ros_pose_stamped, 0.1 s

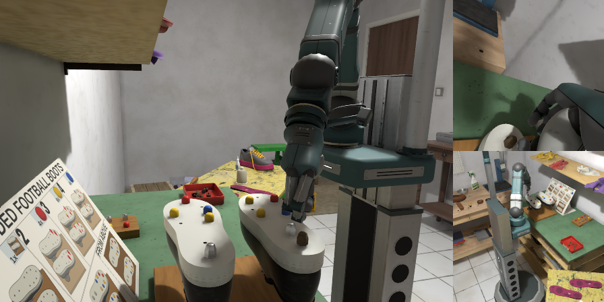R 419 472 223, 0 0 -100, 63 78 0, 12, tips 18 28 106, 17 66 108, 7 43 74. Base. Camera 638 882 409, -24 -95 -19, -97 24 1
pose: {position: {x: 0.4187, y: 0.4717, z: 0.2227}, orientation: {x: -0.333, y: -0.943, z: -0.001, w: 0.001}}
gripper: {position: 0.0120}
thumb: {thumb_x: 0.0176, thumb_y: 0.0275, thumb_z: 0.1064}
index: {index_x: 0.0174, index_y: 0.0657, index_z: 0.1076}
middle: {middle_x: 0.0067, middle_y: 0.0433, middle_z: 0.0738}
base: {forward: 0.0000, left: 0.0000, turn_left: 0.000}

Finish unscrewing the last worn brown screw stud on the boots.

pose: {position: {x: 0.4184, y: 0.4723, z: 0.2222}, orientation: {x: -0.350, y: -0.937, z: -0.011, w: 0.012}}
gripper: {position: 0.0119}
thumb: {thumb_x: 0.0178, thumb_y: 0.0271, thumb_z: 0.1066}
index: {index_x: 0.0173, index_y: 0.0656, index_z: 0.1076}
middle: {middle_x: 0.0067, middle_y: 0.0433, middle_z: 0.0740}
